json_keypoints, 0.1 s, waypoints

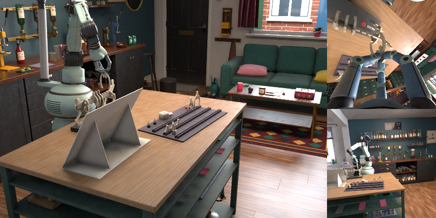R -223 -405 287, 41 0 -91, 91 -1 41, 9, tips 0 -10 146, 13 6 146, -11 6 147. Base. Camera -1714 -1543 683, 84 43 -32, 46 -89 0
{"arm": {"points": [-271.2, -404.7, 396.7, -235.6, -404.8, 281.2, -209.4, -405.1, 292.8], "thumb": [0.0, -9.7, 146.3], "index": [13.2, 6.2, 146.2], "middle": [-11.5, 5.7, 146.7]}, "base": [0.0, 0.0, 0.000]}

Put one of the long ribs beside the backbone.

{"arm": {"points": [-272.2, -403.1, 391.2, -233.3, -401.8, 277.2, -215.0, -401.8, 285.2], "thumb": [0.0, -9.4, 147.1], "index": [5.0, 5.9, 142.9], "middle": [-3.3, 4.7, 143.1]}, "base": [-0.3, -0.1, 0.000]}
